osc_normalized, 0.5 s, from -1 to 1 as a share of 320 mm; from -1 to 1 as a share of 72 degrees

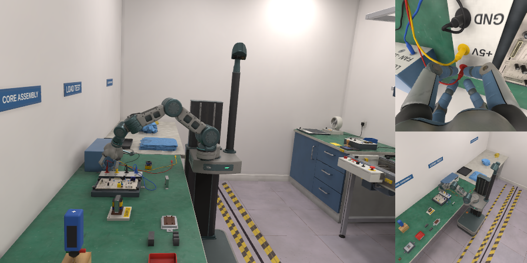R 192 -591 85, -36 -33 -87, 71 -70 -3, 24, tips 0 -22 158, 20 0 157, 0 21 157, -22 0 157. Base. Camera 1808 -325 607, -97 14 -18, 13 99 6

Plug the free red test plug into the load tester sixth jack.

[0.011, 0.010, 0.061, 0.000, 0.000, 0.000, 0.70, 0.000, 0.000, 0.000, 0.000, 0.000, 0.000, 0.000, 0.000, 0.000, 0.000, 0.000, 0.000, 0.000, 0.000, 0.000]
